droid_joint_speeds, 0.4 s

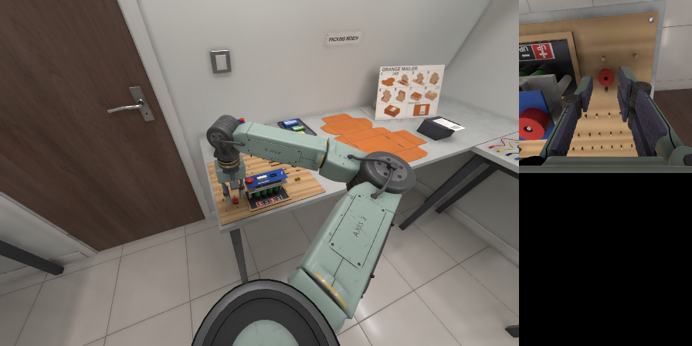R joints 44 97 -80 122 -79 95 -121, 612 121 43, 0 0 -100, -34 94 0, 32. Torso joints 591. Base. Head 4 44. Camera 238 6 518, 72 5 -70, 7 -100 0

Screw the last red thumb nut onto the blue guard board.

[0.00, -0.04, -0.07, 0.02, -0.07, -0.04, 0.01, 0.73, 0.000, 0.000, 0.000, 0.000, 0.00, 0.00]
